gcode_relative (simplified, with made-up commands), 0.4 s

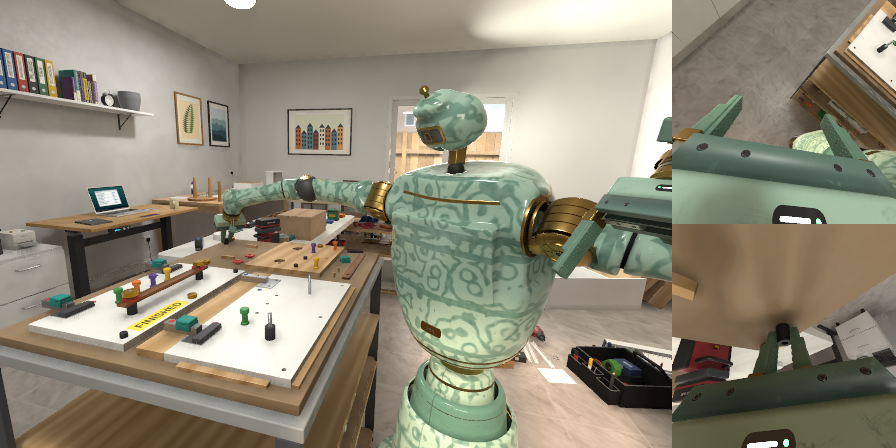R 381 -856 42, 0 -54 -84, 100 -1 1, 18. L 369 373 253, 54 -22 -81, -38 -92 -1, 110. Base. Camera 798 458 376, -58 -79 -20, -81 59 2

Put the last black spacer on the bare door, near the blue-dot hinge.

T1 G91 G1 X2.7 Y10.0 Z40.2 A0.0 B0.1 C0.8 S0.0
